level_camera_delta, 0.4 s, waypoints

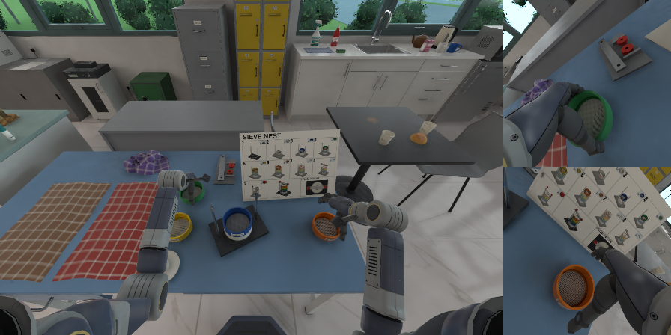R 290 612 341, 0 100 0, -21 0 98, 96, tips 15 -28 114, 21 121 114, 4 122 115, -13 123 112, -29 119 91. L -257 648 497, 0 100 1, 17 1 -99, 96, tips 15 13 121, 21 -106 123, 4 -104 125, -12 -100 122, -27 -98 105. Base. Head 0 45. Camera 1494, 0 71 71, 100 0 0

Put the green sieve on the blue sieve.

R500500500t500501500i500500501m500500500r500500500l500500501 L524448493500499500493t498489502i500510503m500510501r500504501l500498500 E500500
